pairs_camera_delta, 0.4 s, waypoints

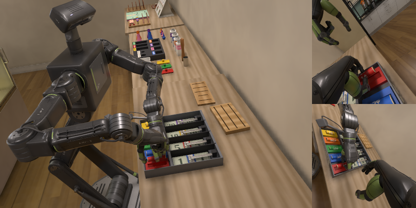R -13 178 953, 13 84 53, 73 -44 53, 59, tips 15 10 124, 24 84 125, 7 84 126, -10 40 66, -21 39 59. L 6 228 1116, 13 91 38, -10 -37 92, 7, tips 18 -31 107, 18 -61 108, 6 -45 63, -10 -42 56, -22 -42 51. Base. Camera 847, -12 -84 -53

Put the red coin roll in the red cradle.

R: position x=+0 y=+0 z=+0 grip=-1 thumb thumb_x=+0 thumb_y=+0 thumb_z=+0 index index_x=+0 index_y=+0 index_z=+0 middle middle_x=+0 middle_y=+0 middle_z=+0 ring ring_x=+0 ring_y=+0 ring_z=+0 little little_x=+0 little_y=+0 little_z=+0 | L: position x=+1 y=+13 z=+7 rotation rx=+0.5 ry=+1.6 rz=+2.4 grip=-7 thumb thumb_x=+0 thumb_y=-11 thumb_z=-6 index index_x=+2 index_y=+12 index_z=-7 middle middle_x=+0 middle_y=+0 middle_z=+1 ring ring_x=+0 ring_y=+0 ring_z=+0 little little_x=+0 little_y=+0 little_z=+0 | base forward=+0 left=+0 turn_left=+0.0
